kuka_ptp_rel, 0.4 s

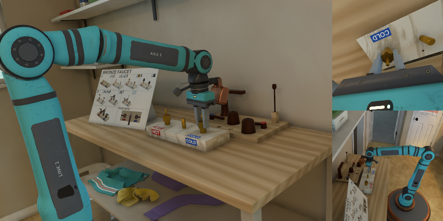R joints -1 -9 114 0 75 5, 556 5 74, 0 0 -100, 8 100 0, 30. Base. Camera -113 -763 382, 54 81 -23, 81 -58 -11

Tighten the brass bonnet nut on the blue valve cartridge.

PTP_REL {A1 0.17, A2 -0.19, A3 0.19, A4 0.43, A5 -0.24, A6 47.63}
GRIP(18.5)
